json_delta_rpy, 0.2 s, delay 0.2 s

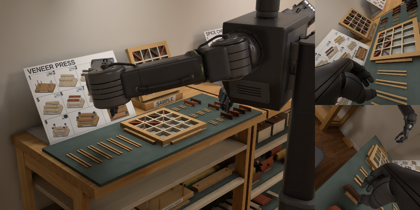R 307 -391 54, 20 5 -98, 27 96 10, 12, tips 12 27 105, 20 52 105, 5 52 105, -8 33 56, -18 33 51. L 519 108 164, 0 0 -100, -49 87 0, 13, tips 13 -27 105, 20 -52 106, 5 -52 105, -8 -34 56, -18 -33 50. Base. Camera -320 1216 705, 48 -80 -35, -86 -51 0

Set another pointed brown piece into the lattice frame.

{"right": {"position": {"x": -0.2, "y": 1.1, "z": -7.8}}}
